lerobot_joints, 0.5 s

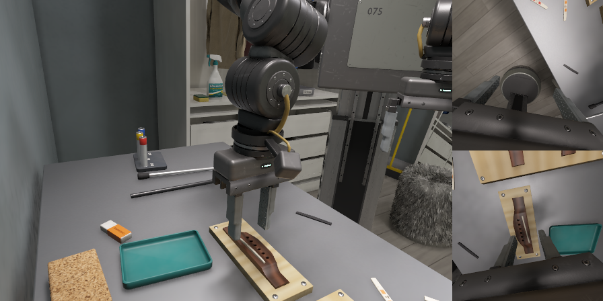R joints 98 16 -127 61 -62 22 90, 652 -257 66, 0 0 -100, 74 -67 0, 45. L joints 117 -2 -119 104 -55 19 -164, 457 10 162, 0 0 -100, 0 -100 0, 110. Torso joints 715. Camera 1029 -196 321, -91 -25 -34, -28 96 4
{"right_j1.pos": 98.0, "right_j2.pos": 16.4, "right_j3.pos": -126.6, "right_j4.pos": 61.4, "right_j5.pos": -62.4, "right_j6.pos": 22.4, "right_j7.pos": 90.1, "right_grip.pos": 41, "left_j1.pos": 117.1, "left_j2.pos": -2.0, "left_j3.pos": -118.7, "left_j4.pos": 104.4, "left_j5.pos": -55.0, "left_j6.pos": 19.4, "left_j7.pos": -164.5, "left_grip.pos": 100, "t1.pos": 715.0}

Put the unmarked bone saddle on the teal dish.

{"right_j1.pos": 94.7, "right_j2.pos": 15.7, "right_j3.pos": -126.6, "right_j4.pos": 59.5, "right_j5.pos": -60.7, "right_j6.pos": 20.9, "right_j7.pos": 89.9, "right_grip.pos": 9, "left_j1.pos": 117.1, "left_j2.pos": -2.0, "left_j3.pos": -118.7, "left_j4.pos": 104.4, "left_j5.pos": -55.0, "left_j6.pos": 19.4, "left_j7.pos": -164.5, "left_grip.pos": 100, "t1.pos": 715.0}
